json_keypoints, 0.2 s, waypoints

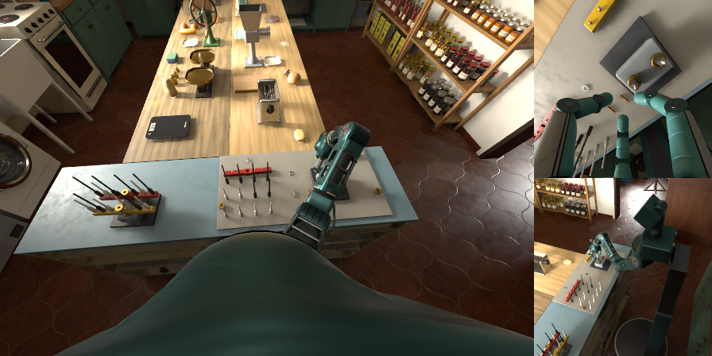R 526 -267 147, 0 -1 -100, -97 -24 0, 36, tips 0 -26 152, 24 14 152, -22 13 152. Base. Camera 98 -8 775, 53 -5 -85, -10 -100 0
{"arm": {"points": [525.5, -266.0, 267.2, 553.4, -260.1, 147.2, 498.6, -273.7, 147.1], "thumb": [0.0, -26.3, 151.9], "index": [24.0, 13.9, 152.0], "middle": [-22.1, 12.8, 152.0]}, "base": [0.0, 0.0, 0.000]}

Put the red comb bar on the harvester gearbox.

{"arm": {"points": [538.8, -224.3, 292.5, 575.0, -212.1, 172.7, 504.0, -236.8, 172.3], "thumb": [0.0, -35.7, 152.3], "index": [31.6, 18.0, 152.3], "middle": [-30.8, 17.9, 151.9]}, "base": [-0.1, 0.0, 0.000]}
